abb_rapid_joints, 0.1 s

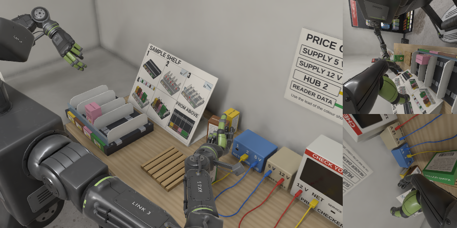R joints 2 86 -22 124 -19 -24 -92, 516 -340 266, 85 31 42, 46 -6 -89, 64, tips 15 8 125, 24 86 125, 7 86 125, -10 40 66, -22 39 60. L joints 83 71 -69 87 136 -82 -122, 478 306 287, 54 -39 -75, 57 82 -1, 69, tips 15 -5 124, 24 -89 125, 6 -89 125, -10 -40 66, -22 -39 60. Torso joints 472. Base. Camera -190 -676 887, 63 49 -61, 62 -79 0
T_ROB_R: MoveAbsJ [1.6,85.5,-21.7,124.4,-19.0,-24.4,-92.2], vmax, fine, tool0;
T_ROB_R: g_MoveTo 63.7;
T_ROB_R: Set_thumb [15.1,7.7,124.5];
T_ROB_R: Set_index [23.6,86.3,125.5];
T_ROB_R: Set_middle [6.5,86.4,125.2];
T_ROB_R: Set_ring [-10.1,40.1,66.3];
T_ROB_R: Set_little [-21.7,38.8,59.5];
T_ROB_L: MoveAbsJ [82.7,71.3,-68.9,87.0,136.2,-82.0,-121.8], vmax, fine, tool0;
T_ROB_L: g_MoveTo 69.3;
T_ROB_L: Set_thumb [14.9,-4.6,124.4];
T_ROB_L: Set_index [23.9,-88.8,125.4];
T_ROB_L: Set_middle [5.8,-89.1,125.3];
T_ROB_L: Set_ring [-9.8,-40.2,66.0];
T_ROB_L: Set_little [-21.5,-38.9,59.6];
Set_torso [472.2];
Set_base [0.0,0.0,0.0];

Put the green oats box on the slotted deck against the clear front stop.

T_ROB_R: MoveAbsJ [6.1,84.1,-24.0,127.3,-6.6,-29.1,-95.6], vmax, fine, tool0;
T_ROB_R: Set_thumb [15.1,7.6,124.5];
T_ROB_R: Set_index [23.6,86.5,125.5];
T_ROB_R: Set_middle [6.3,85.8,125.3];
T_ROB_R: Set_ring [-10.2,40.3,66.0];
T_ROB_R: Set_little [-21.4,38.8,59.6];
T_ROB_L: Set_thumb [15.1,-4.1,124.4];
T_ROB_L: Set_index [23.8,-88.5,125.2];
T_ROB_L: Set_middle [5.7,-89.5,125.3];
T_ROB_L: Set_ring [-9.9,-40.2,65.4];
T_ROB_L: Set_little [-21.4,-39.0,59.7];
